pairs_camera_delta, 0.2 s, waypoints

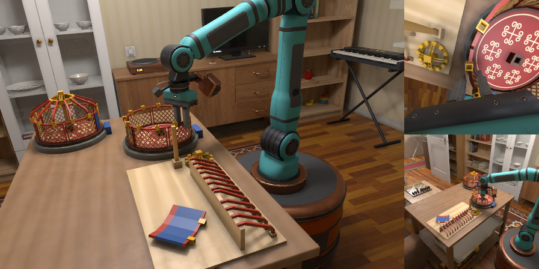R -67 -35 1049, 6 92 40, -79 -20 58, 26. Base. Camera 489, -6 -91 -40

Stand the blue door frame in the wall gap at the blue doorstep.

position x=-1 y=-16 z=-7 | base forward=+0 left=+0 turn_left=+0.0
